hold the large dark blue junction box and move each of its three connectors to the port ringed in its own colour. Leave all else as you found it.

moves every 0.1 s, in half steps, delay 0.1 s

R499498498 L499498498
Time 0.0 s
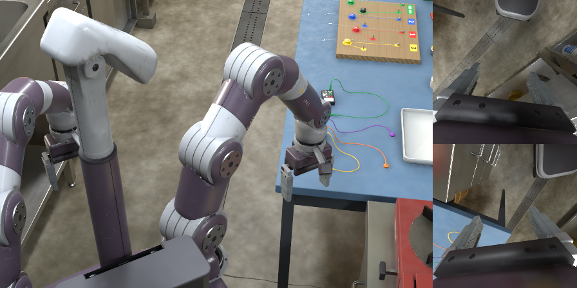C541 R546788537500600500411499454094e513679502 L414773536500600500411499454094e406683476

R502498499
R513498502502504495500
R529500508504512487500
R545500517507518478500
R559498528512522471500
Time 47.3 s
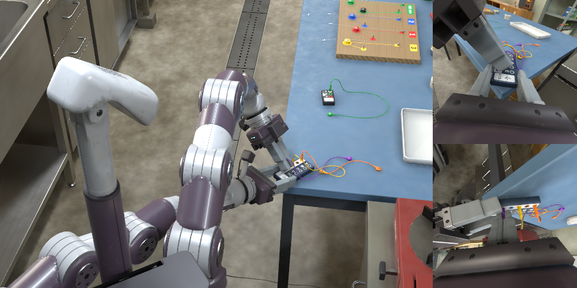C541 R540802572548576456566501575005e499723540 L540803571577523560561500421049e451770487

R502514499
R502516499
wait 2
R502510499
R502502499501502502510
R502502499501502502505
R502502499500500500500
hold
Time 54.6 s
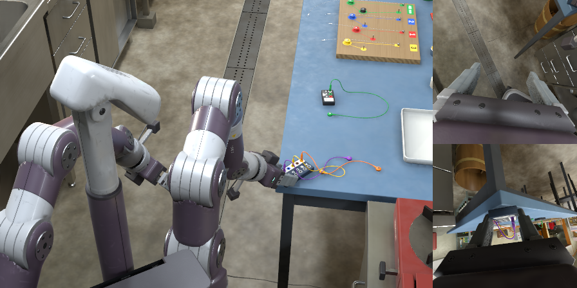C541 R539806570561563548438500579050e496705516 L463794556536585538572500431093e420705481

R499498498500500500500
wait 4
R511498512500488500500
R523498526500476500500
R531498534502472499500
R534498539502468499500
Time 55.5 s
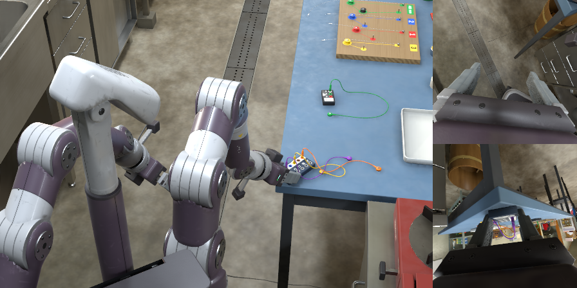C541 R542806573556563553431500573050e499706515 L462794556536585538572500431093e420705481

R535498541500466500500
R535498541500466500500
R536498542502466499500
R537496541502466499500
R537496541502464499500
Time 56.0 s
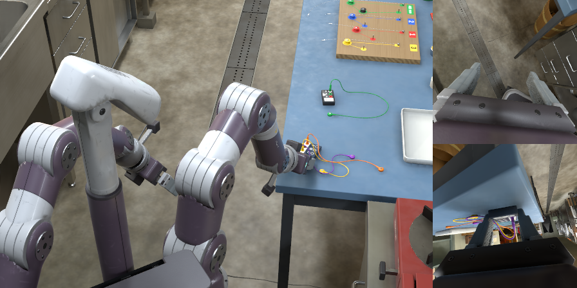C541 R551806586537563568412500548050e511710515 L463794556536585538572500431093e420705481

R537496541502466499500
R532498535500472500500
R525498526500478500500
R514498513502488499500
hold
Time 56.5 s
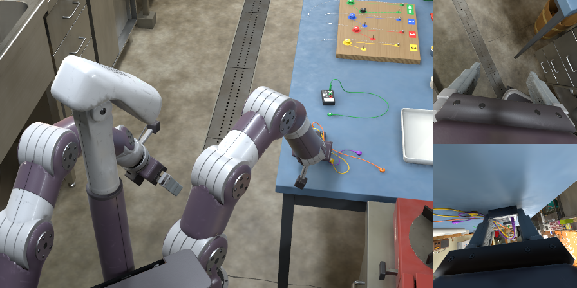C541 R560806597515563576402499520050e523715519 L463794556536585538572500431093e420705481

hold
hold
hold
R501498497
hold
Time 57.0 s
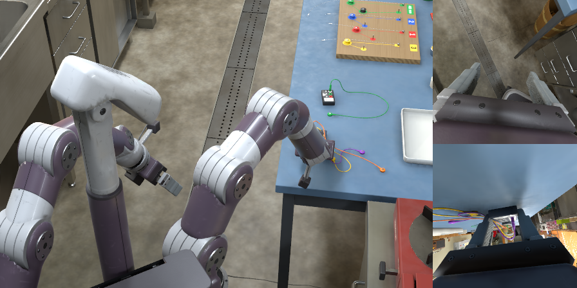C541 R560806597515563577402499519050e523715519 L463794556536585538572500431093e420705481

hold
hold
R499498498
R499498498500500500513
hold
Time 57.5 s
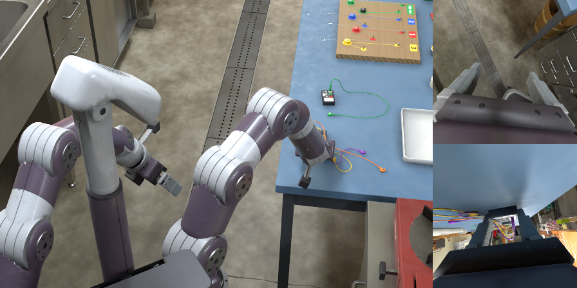C541 R560806597515563577402499519052e524716519 L463794556536585538572500431093e420705481

hold
hold
R497490495
R497472486
R496454475500500500508
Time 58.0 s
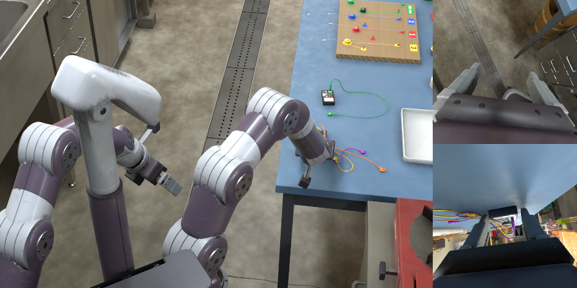C541 R560805597515563576402499519063e523715518 L463794556536585538572500431093e420705481

R492446468
R489438461500500500514
R489428452
R489428449500498500510
R490440455
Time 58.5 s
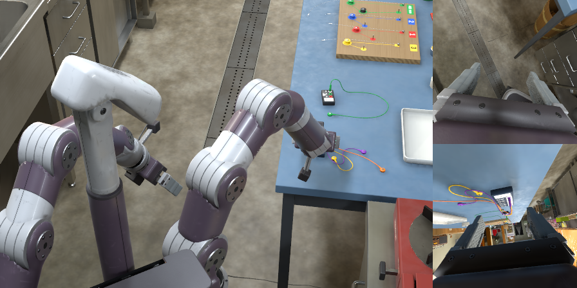C541 R559790588515563577402500520085e518703508 L463794556536585538572500431093e420705481

R492460468500500500500
R496480484
hold
R499500498
hold
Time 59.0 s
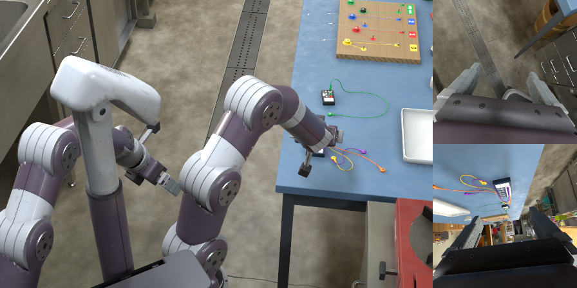C541 R557781581515562577402500519094e513696501 L463794556536585538572500431093e420705481

hold
hold
hold
hold
hold
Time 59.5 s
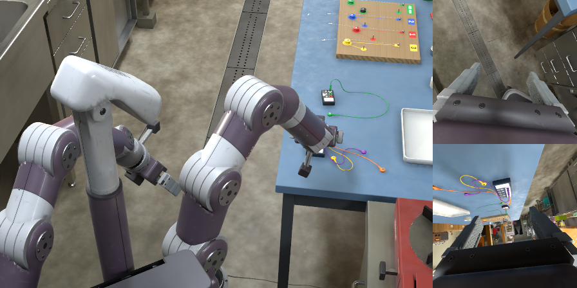C541 R557781581515563577402500519094e513696501 L463794556536585538572500431093e420705481

hold
hold
hold
hold
hold
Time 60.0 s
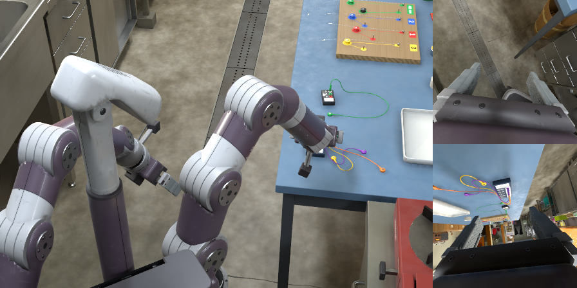C541 R557781581515563577402500519094e513696501 L463794556536585538572500431093e420705481

done
